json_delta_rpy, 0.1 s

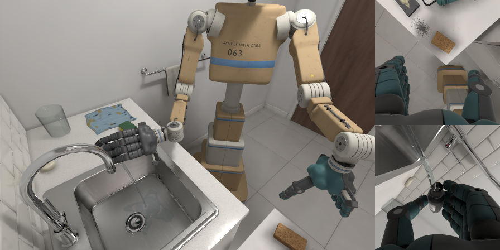R 596 -527 145, 50 -86 -3, 62 33 71, 34, tips 0 -36 180, 43 24 184, 14 24 184, -14 24 184, -43 24 184. L 654 242 59, 0 0 -100, 0 -100 0, 156, tips 0 97 180, 43 -93 183, 14 -93 183, -14 -93 183, -43 -93 183. Camera 1062 -184 673, -78 -8 -62, -11 99 2

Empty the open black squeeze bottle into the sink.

{"right": {"position": {"x": -0.4, "y": 0.1, "z": 0.2}, "rotation": {"roll": -3.7, "pitch": 4.3, "yaw": -0.2}, "grip": 0.12}}
